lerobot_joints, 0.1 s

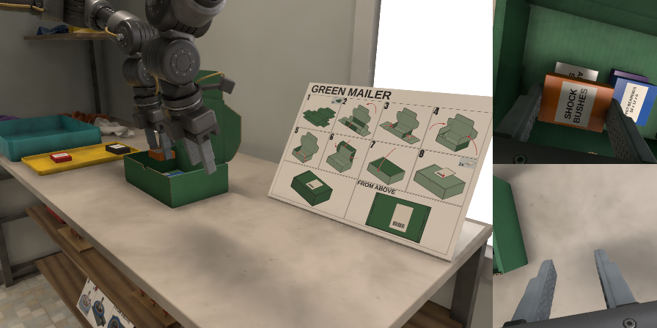R joints 96 43 -115 134 -64 -31 0, 447 -241 140, 35 12 -93, -5 -99 -14, 40. L joints 90 5 -111 92 -68 -10 -6, 527 46 90, 17 -1 -99, -5 -100 0, 61. Torso joints 802. Base. Camera 22 -817 354, 65 70 -29, 73 -69 0
{"right_j1.pos": 96.1, "right_j2.pos": 42.6, "right_j3.pos": -114.6, "right_j4.pos": 134.1, "right_j5.pos": -63.7, "right_j6.pos": -30.7, "right_j7.pos": 0.0, "right_grip.pos": 36, "left_j1.pos": 90.1, "left_j2.pos": 5.0, "left_j3.pos": -111.2, "left_j4.pos": 91.8, "left_j5.pos": -67.8, "left_j6.pos": -10.2, "left_j7.pos": -6.2, "left_grip.pos": 56, "t1.pos": 802.0, "forward.pos": 0.0, "left.pos": 0.0, "turn_left.pos": 0.0}

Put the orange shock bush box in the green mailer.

{"right_j1.pos": 96.1, "right_j2.pos": 42.7, "right_j3.pos": -114.6, "right_j4.pos": 134.2, "right_j5.pos": -63.7, "right_j6.pos": -30.8, "right_j7.pos": -0.1, "right_grip.pos": 36, "left_j1.pos": 85.4, "left_j2.pos": 4.4, "left_j3.pos": -113.5, "left_j4.pos": 88.0, "left_j5.pos": -64.2, "left_j6.pos": -13.8, "left_j7.pos": -9.3, "left_grip.pos": 51, "t1.pos": 802.2, "forward.pos": 0.1, "left.pos": 0.0, "turn_left.pos": 0.0}
